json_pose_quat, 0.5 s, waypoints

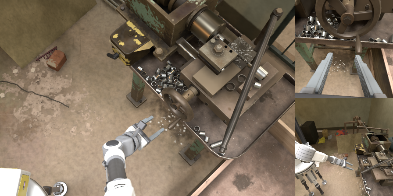R 463 378 879, 53 57 -63, 71 -71 -5, 50. Camera 438 98 1895, -1 36 -93, 100 6 1
{"arm": {"position": [0.463, 0.378, 0.879], "rotation": [0.186, -0.837, -0.335, -0.390], "gripper": 0.050}}

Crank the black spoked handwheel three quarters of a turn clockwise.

{"arm": {"position": [0.532, 0.390, 0.840], "rotation": [0.169, -0.828, -0.343, -0.410]}}
